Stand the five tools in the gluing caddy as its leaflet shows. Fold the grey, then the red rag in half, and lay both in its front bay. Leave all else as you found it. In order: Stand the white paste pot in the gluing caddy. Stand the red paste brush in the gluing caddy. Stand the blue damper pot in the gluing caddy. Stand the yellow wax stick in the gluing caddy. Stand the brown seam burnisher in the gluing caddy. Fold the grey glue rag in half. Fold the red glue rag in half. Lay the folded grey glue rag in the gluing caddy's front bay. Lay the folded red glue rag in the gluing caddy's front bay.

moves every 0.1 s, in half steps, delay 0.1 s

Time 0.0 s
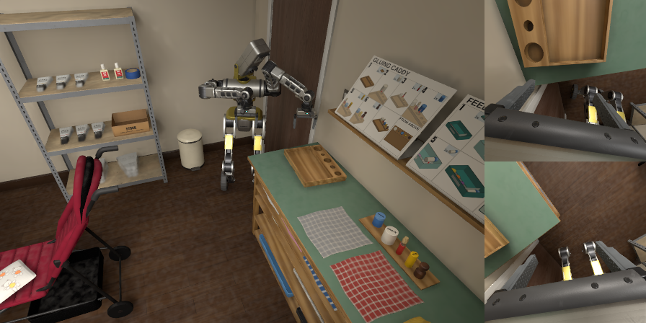C536 R508718639500600500400500506110e445675671 L601727650500600500400500506110e544644685

hold
B500500497
B500500490
B500500480
L498500499 B500500470
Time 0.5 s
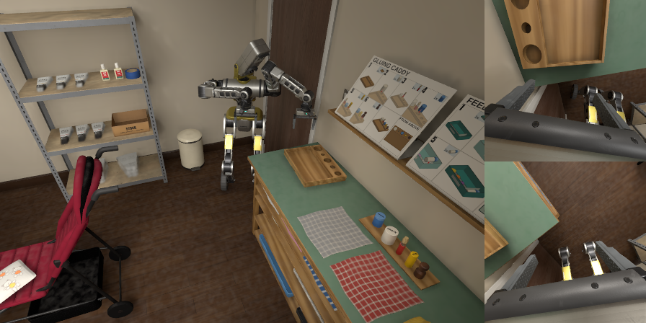C536 R506718639500600500400500508110e444675672 L599727648500600500400500508110e543644685

R498500499 B500500461
L498500499 B500500452
B500500444
R497500501 L498500499 B500500437
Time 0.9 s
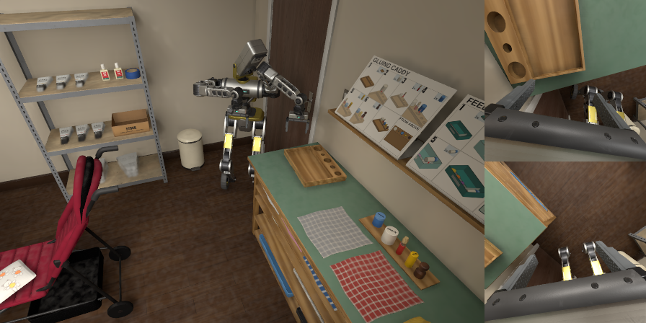C536 R494718639500600500402500518110e435675679 L587727639500600500402500518110e535645681

B500500431
B500500426
B500500423
L498500499 B500500421
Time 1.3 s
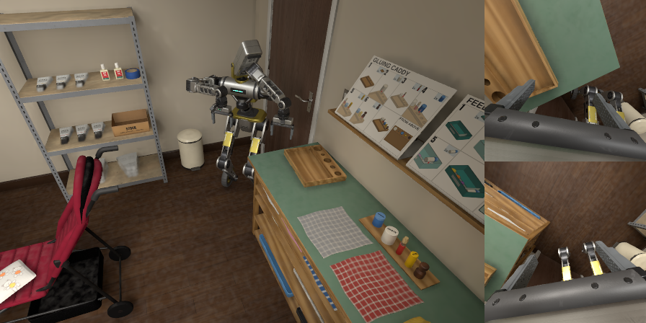C536 R468718645500600500409500541110e421675695 L558727622500600500409500541110e520645676

B500500420
B500500420
B500500421
B500500424
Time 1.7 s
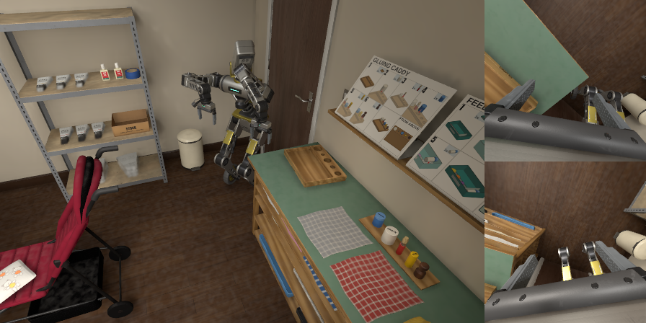C536 R446719655500600500419500559110e410675717 L529727614500600500419500559110e501645674

B500500428
B500500434
L502500501 B500500440
B500500447
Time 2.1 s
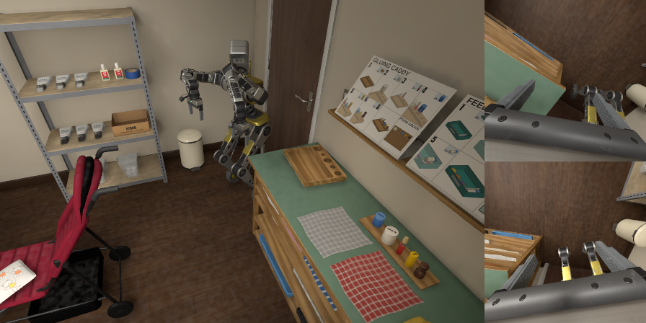C536 R426718670500600500434500575110e405675738 L499727612500600500434500575110e484645677

B500500455
R501500498 L501500498 B500500464
L503500499 B500500474
L503500499 B500500484
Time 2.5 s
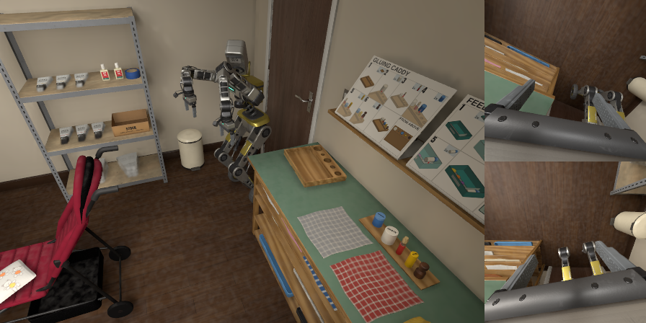C536 R415718683500600500446500584110e404675752 L478727615500600500446500584110e474645681

R503500499 L503500499
hold
hold
hold
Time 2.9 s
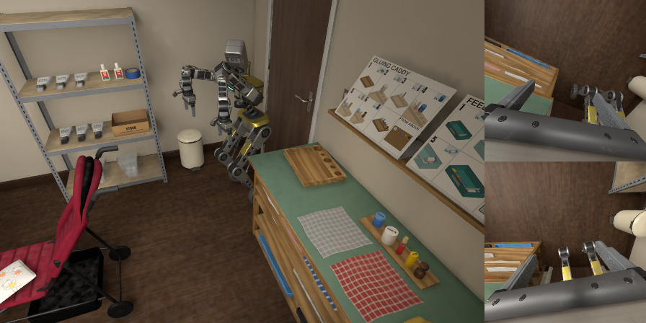C536 R414718684500600500448500585110e404675755 L476727615500600500448500585110e472645681

hold
R496504509500490500495 L471508486496498505497
R491508520497478501489 L441518470492496509492
R486512529496470500500 L418526458490494513500
R486512533496466498493 L407528452487492516495e485528474
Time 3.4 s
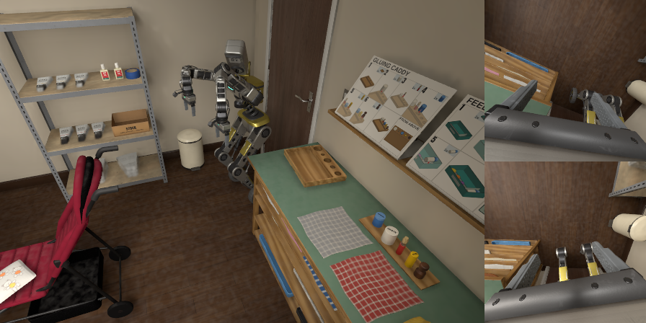C536 R413719686499600499441500581099e403676757 L470729612497600497446501584102e471647680

R486512533498464499500 L402528450486492518500e485530474
R486514533497464501493 L399528451486492518496e481536472
R486514533497464501500 L399528451486492518500e481540472
R485514535497464501493 L400528449486492518495e479548474
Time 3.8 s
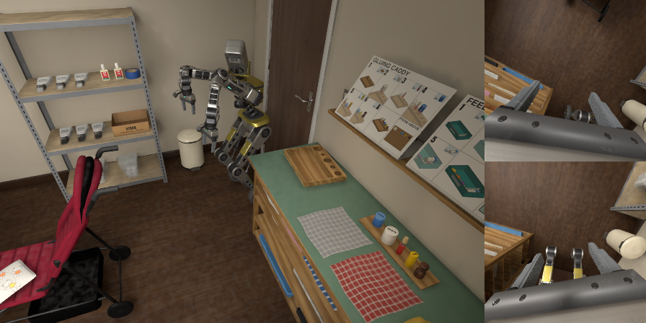C536 R410722694500600496422502563085e398678766 L449735601485598487441502581093e467654674

R485512535497464501500 L403526448486492518500e473560477
R486512533496464500493 L403526448485492520495e473568477
R486514533496464498500 L400528449485492520500e475576476
R485514535498464499494 L400528449486492518495
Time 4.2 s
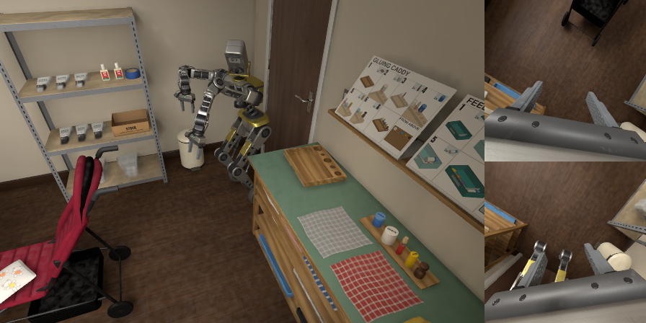C536 R407725701501600494408503539071e394682775 L428741591474594477437502577083e461667669

R486514533497464501500 L400526449486492518500
R488512534497464501495 L405524449486492518497
R490510528497470501500 L418520457487494516500
R491508522498476499500 L434516466488496512500
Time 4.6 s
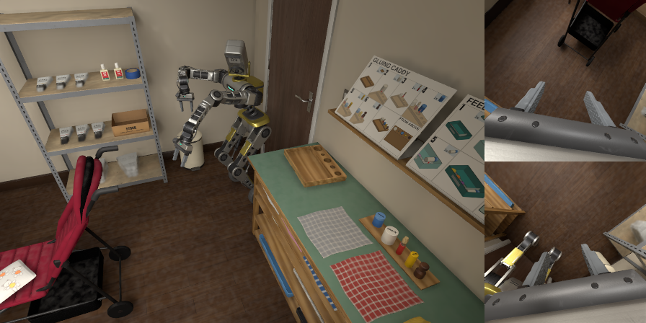C536 R404728708502600492401503512060e392685783 L407747580464587466432500573075e460684661

R495506513500484500500 L457510478492498508500
R498502506500494500500 L482506490
L495500496
L498498499499500502500
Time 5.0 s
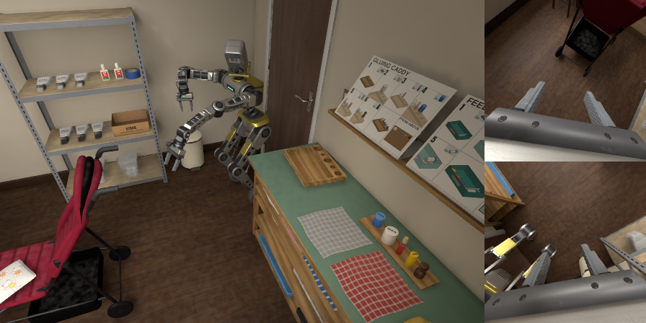C536 R403729712503600491400503500060e391687787 L397750575460583461430500572075e464696653

L501500498
hold
hold
hold
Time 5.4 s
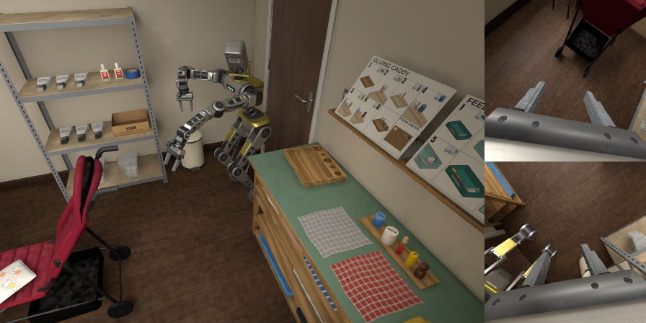C536 R403729712504600491400504500060e391687787 L397750575459583461430500572075e464696653

L501498498
L502496494500498500500
L504492491499496502500
L505488489498496504500
L505484487497496503500
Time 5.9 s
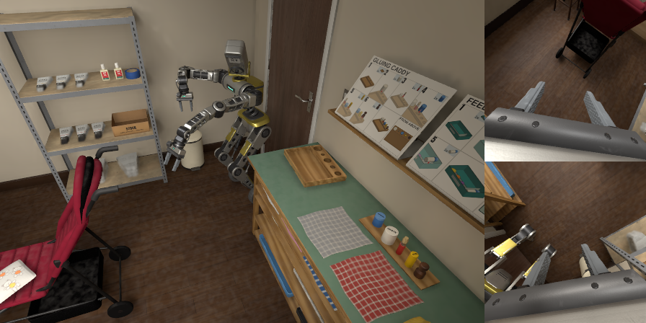C536 R403729712504600491400504500060e391687787 L397749574460582460429500571075e464696652

L507482483497494503500
L509478480498494504500
L509474478498494506500e502502494
L509470478495494507500
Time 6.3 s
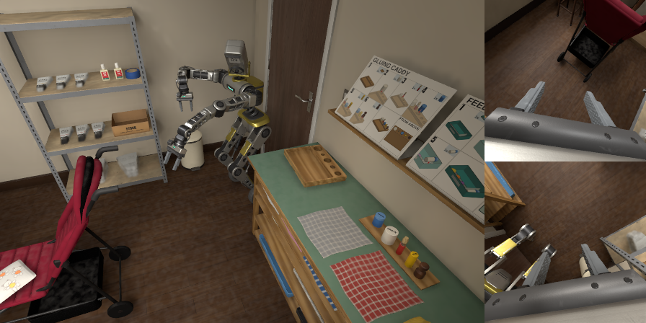C536 R403729712504600491400504500060e391687787 L399744570459580457426499568075e465694651

L508468477495492507500
L509462473495492507500e507496490
L510460472495492507500e509502493
L506458475494492508500e506496492
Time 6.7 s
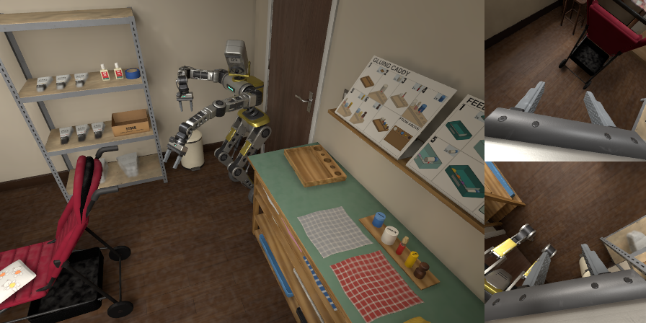C536 R403729712503600491400504500060e391687787 L401737564458576451423498563075e466693650

L506452476493492510500e502492496
L506448476493494510500e504494495
L505446478493494510500e504494495
L505446478493494510500e508492492
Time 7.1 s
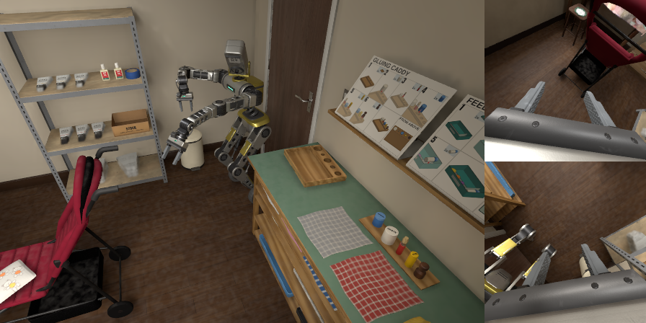C536 R403729712504600491400504500060e391687787 L403726559455571446420495559075e467692649

L499442482493496512500e507494494
L497440486491498511500e504494495
Re501494503 L497440488492500509500e509492495
L495440491492500509500e506494492
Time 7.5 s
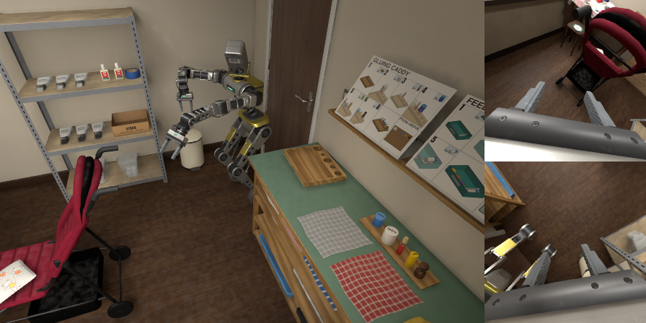C536 R403729712504600491400504500060e391687787 L402713556451564441419491558075e468691648

L493444495492502508500e506490496
L489448500491504507500e503494497
L488446503491504507500e505496493
L486452507491506505500e505494493
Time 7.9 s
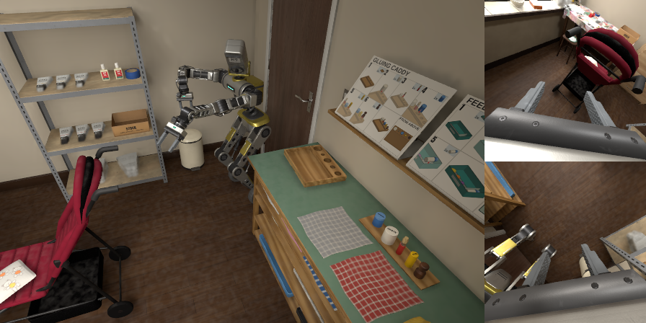C536 R403729712504600491400504500060e391686787 L401701555447557438420490559075e469689647

L483456510492506503500e509492495
L481462514494508504500e507494494
L480472516495508502500e506496496
L479476519496510500500e505494498
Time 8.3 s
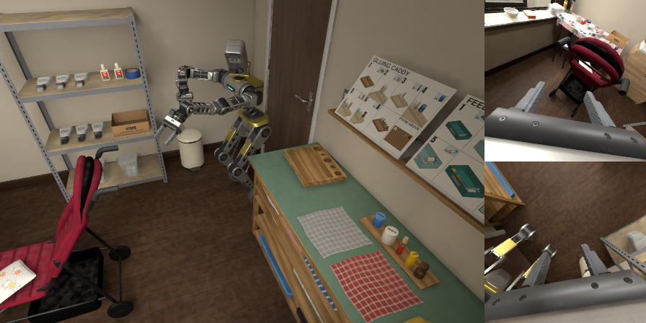C536 R403729712503600491400504500060e392686787 L398693557443553437423491563075e471688645

L480484522496510498500e503496493
L482490523497510497500e502498494
L482500523500510496500e503498497
L482506523500508496500e502500494
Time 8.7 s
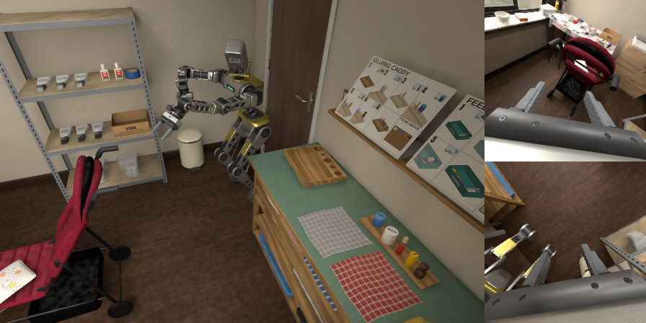C536 R403729712503600491400504500060e392686787 L393689562439552441428495569075e472687645

L484512522501508494500e504500495
L486520522503508493500e502500494
L489524521504508491500e504498495
L492530518506506492500e504500495
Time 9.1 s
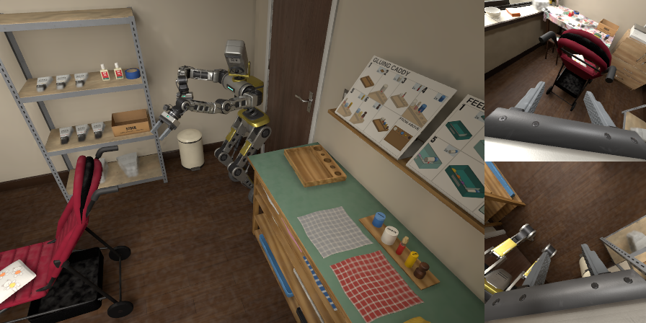C536 R403729712504600491400504500060e392686787 L390692566438555444431497573075e473687644

L496534516506506492500e503502493
L498536514507506490500e505502498
L501538513507504490500e504504495
L503538512507502490500e505504493
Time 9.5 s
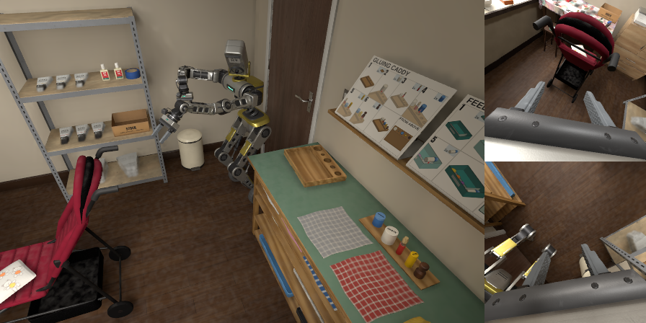C536 R403729712504600491400504500060e392686787 L389700570441563450435499576075e473687643

L507542509508502491500e503502493
L510540507508502491500e505500493
L513540505508500491500e502502494
L514538504507500490500e504504495
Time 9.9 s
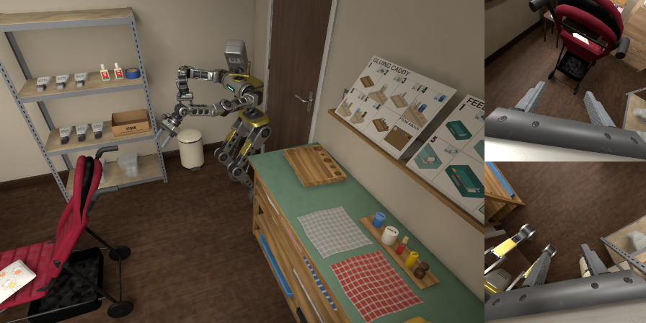C536 R403729712504600491400504500060e392686787 L390708572444569454435499576075e475688642

L514538502507500490500e503502497
L516536503508498491500e505500498
L517534501508498492500
L515530500507498494500
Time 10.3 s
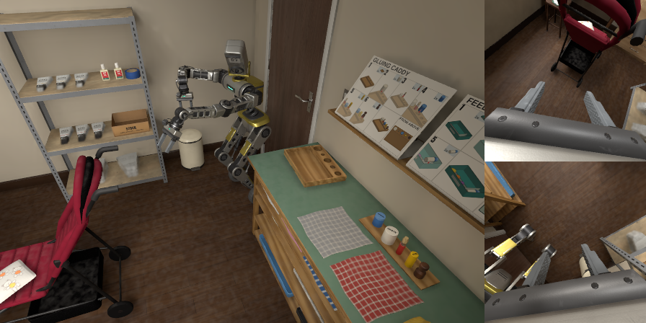C536 R403729712504600491400504500060e392686787 L393716573450575457435500576075e476688641

L515528500507498494500
L515524500505498493500
L514522497505498493500e501496503
L514520497504498495500e499494497
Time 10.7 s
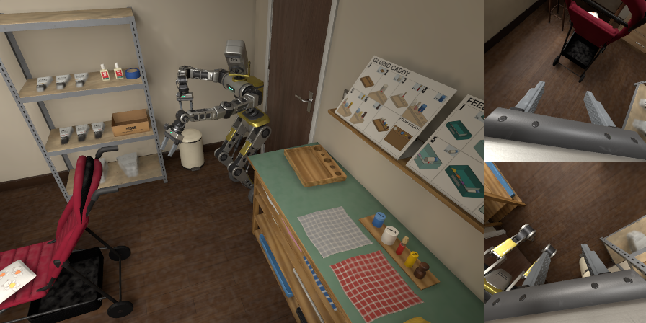C536 R403729712504600491400504500060e392686787 L397723573455580460433500575075e477690640

L512514498503498497500e502498496
L509514499503498497500e503502497
L506508501502498496500
L504508500
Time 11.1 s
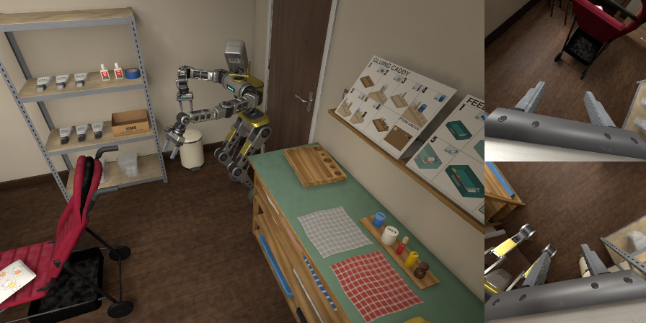C536 R403729712503600491400504500060e392686787 L399726572458582462432500574075e477690640

hold
hold
hold
R500500500500494500497 L508500512
R500500500499488502500 L517502522
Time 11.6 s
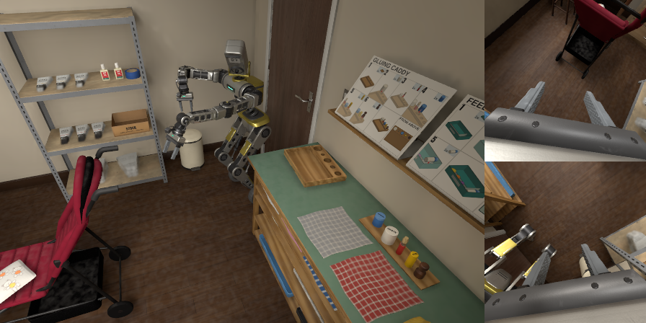C536 R403729712504600491400504500060e392686787 L400727572459582461432500573075e477690640

R502500501497486501500 L526506526
R500500500498480499495 L528508536
R500500500498472499500 L537510551
R501500498497466501495 L548512562502500501500e581500467
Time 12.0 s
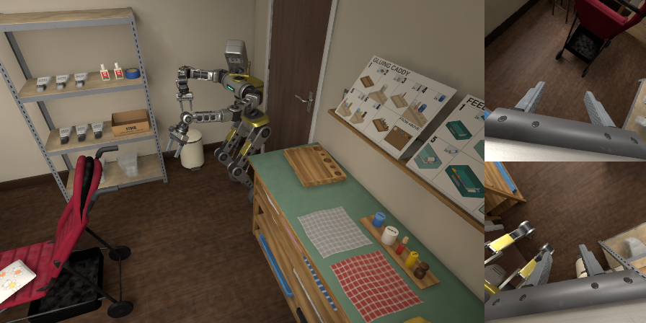C536 R403729712504599490400503491052e391687787 L403727577459582461432500573075e491692630

R502500501496464500500 L552512568
R502500501496464500495 L551512569
R501500498497464501500 L549512569
R501500498497464501495 L550512567
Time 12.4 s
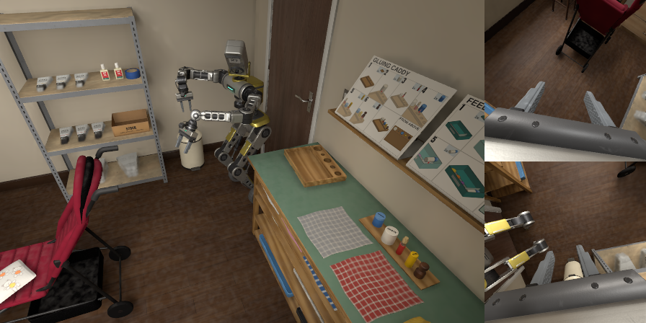C536 R403729712506599489406503467042e391689788 L414730590458582461432500573075e509693625

R502500501496464500500e500498500 L548512566
R502500501496466500497 L544510560
R500500500497472501500 L540510554
R500502500497480501500 L529508539
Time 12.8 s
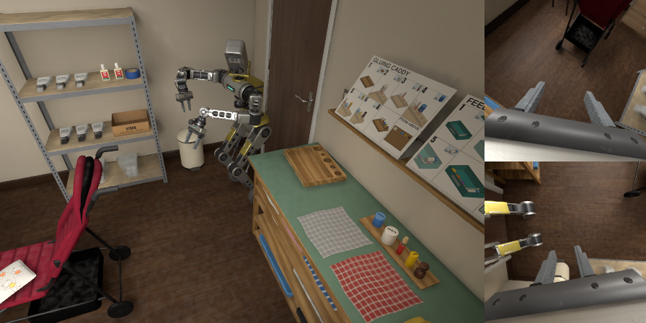C536 R404729712509599489420501440034e391689788 L425732606458582461432500573075e520694623

R500500500
R500500500500498500500 L501500503
hold
hold
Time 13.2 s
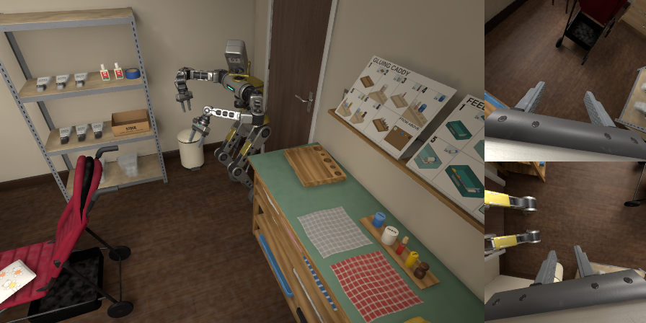C536 R404729712510599489426500433034e391690788 L429733611458582462432500573075e524694623

B501500501
B503500503
L500500500 B507500506
B512500509
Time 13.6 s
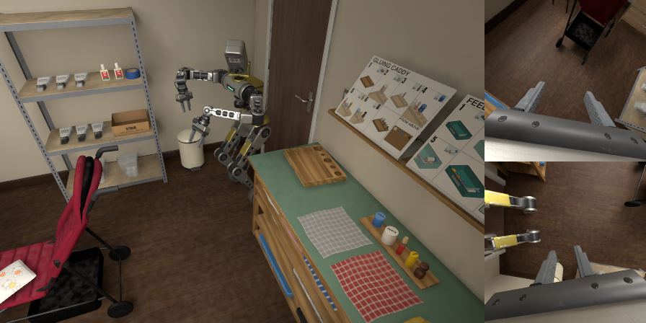C536 R403729711510599489426500432034e390690787 L429733610459582462432500573075e523694623

B516500512
B520500515
B523501518
B527501521
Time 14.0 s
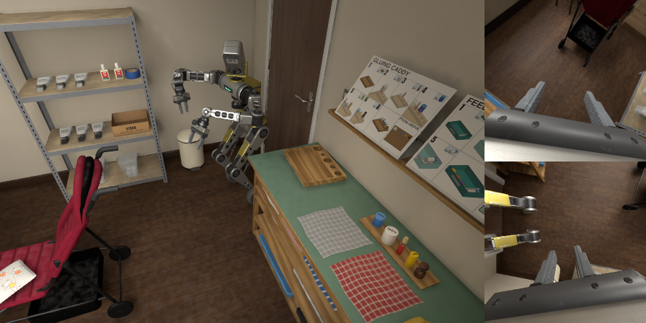C536 R400729705510599489428500430034e384689780 L429733605460582460430500571075e522694620

L501502498500498500500 B531501524
B534500527
B538501529
B541501532
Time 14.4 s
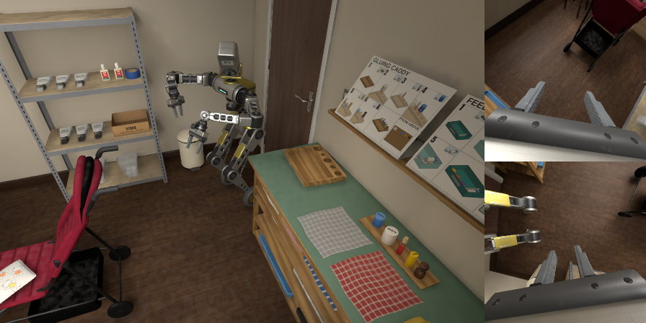C536 R393729691511599490433500426034e371689764 L429733594463582457424500566075e521694615

B545502535
R501500498 L500500500 B548502538
B551502540
B553502542
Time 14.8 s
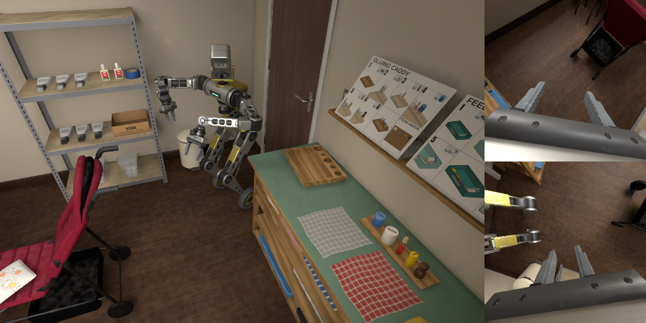C536 R385729670512599491441500419034e355689739 L430733576467582454418500558075e519694606

B556502544
B559502546
B561502548
B564503549
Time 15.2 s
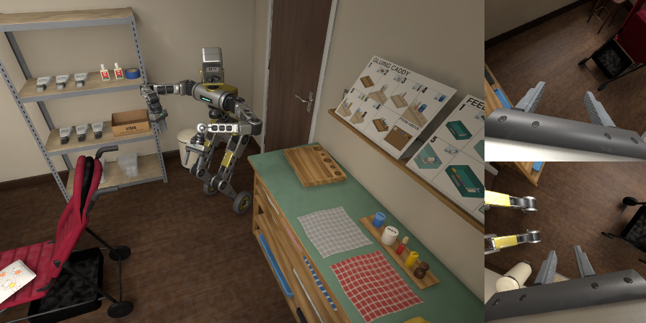C536 R376729637513599493453500412034e338689705 L434733552474582449411500545075e519694595

L503500499 B566503551
B568504553
B569504554
B571504555
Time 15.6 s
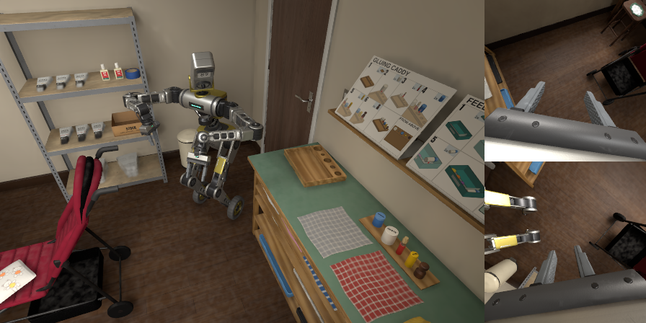C536 R372729607514599495466500406034e324689663 L442733529481582447405500532075e520694582

B572503557
B573504558
B574504558
B575504558
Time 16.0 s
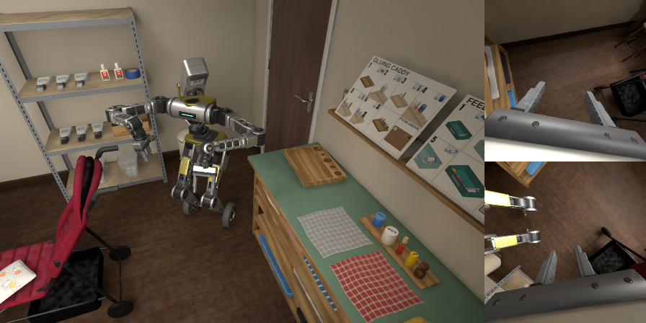C536 R374729568515599497482500402034e317689615 L455733504491582444401500516075e523694569

B576504559
B576504560
B576504560
B576504559
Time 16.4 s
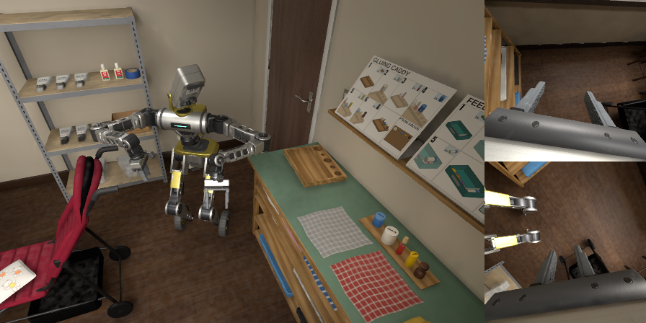C536 R384729523515599500502500400034e318689563 L477733476502582443400500496075e529694555

B575504559
B575504559
B574504558
B574504557
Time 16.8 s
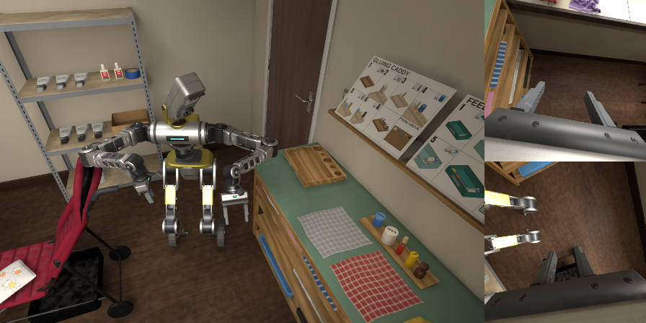C536 R400729485515599503520500402034e328689513 L500733456512582445402500478075e537694543

B572504556
B571504556
B569504555
B568503553
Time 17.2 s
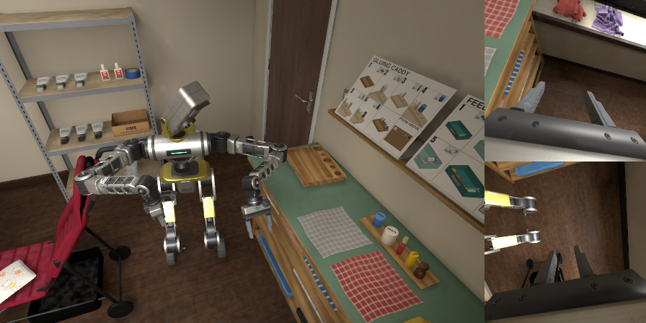C536 R422729452514599505536500407034e346689468 L525733441521582448408500462075e547694533

B566503551
B564503550
B562503548
B559502546
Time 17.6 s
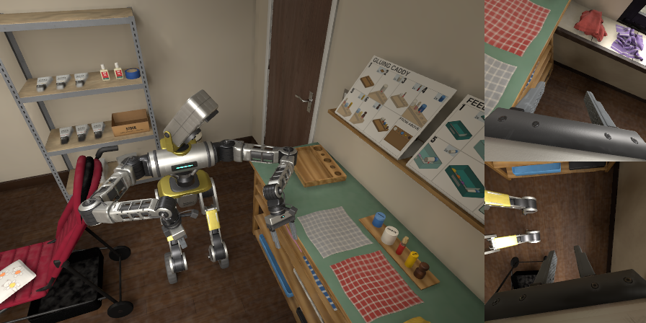C536 R447729426513599507551500414034e370689429 L551733431529582452415500448075e558694525

B556502544
B554502542
B551502540
B548502538
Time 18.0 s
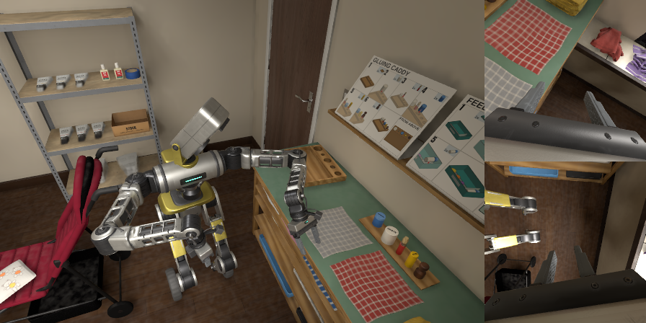C536 R471729407512599509562500421034e394689399 L573733425536582456423500437075e568694520

B545501535
B541501532
L498500499 B538501530
B534501527
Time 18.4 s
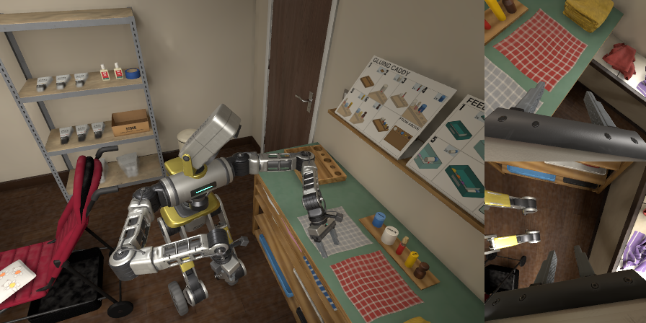C536 R492729394511599510570500429034e416689378 L592733423540582460430500429075e576694517

B531501524
B527501521
B524500519
R498500499 L499500497 B520500516
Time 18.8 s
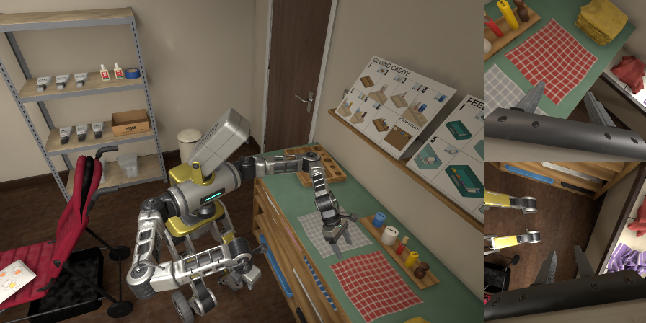C536 R508729386510599511575500434034e433689365 L605733423543582463436500424075e582694515

B516500512
B512500509
B508500506
B504500503
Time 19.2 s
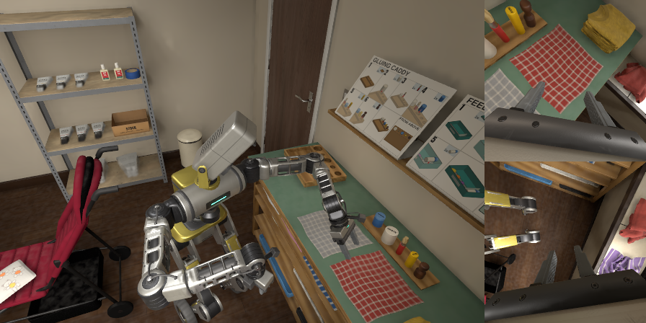C536 R516729383510599511577500437034e442690358 L611733423544582465438500421075e585694514

hold
hold
B501500501
B507500510
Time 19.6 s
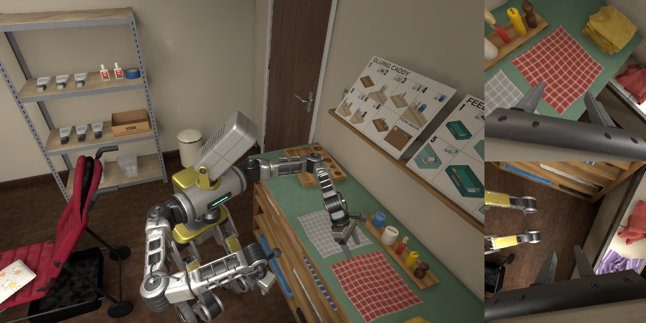C536 R517729382510599511578500437034e444690358 L612733423545582465439500421075e586695514

B518500524
L502502501 B530501539
R504502500 B540502552
L504502502 B546503563
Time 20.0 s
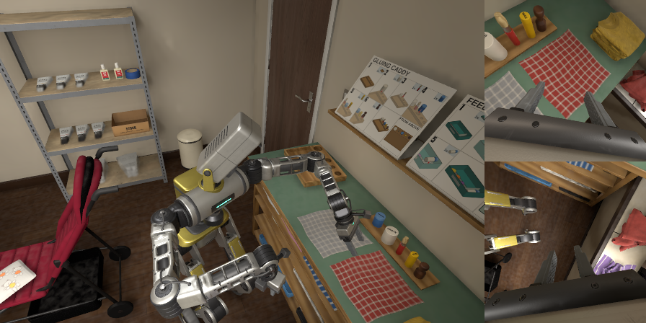C536 R528729381509599512582499443034e456690351 L620733428547582468444500417075e587694517

B550503569
B552503570
B551503568
B546503562
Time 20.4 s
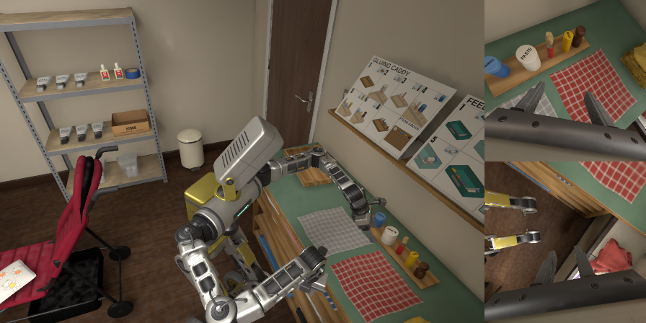C536 R557729381507599513591500458034e496690338 L639733444552582477460500408075e592695527

L499500502 B538502552
B528501539
L498498499 B518501525
L497498497
